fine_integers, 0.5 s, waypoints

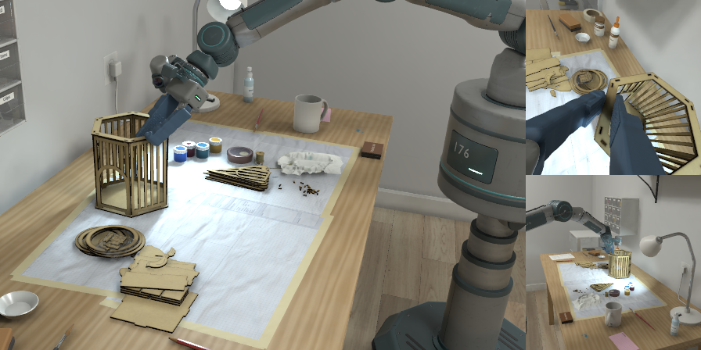R 904 -220 172, 71 10 -70, 14 -99 -1, 14. Camera 1346 952 682, -48 -77 -43, -86 51 6
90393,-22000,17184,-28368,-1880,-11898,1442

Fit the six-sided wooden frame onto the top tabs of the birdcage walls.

90606,-21945,17187,-28366,-1858,-11896,905
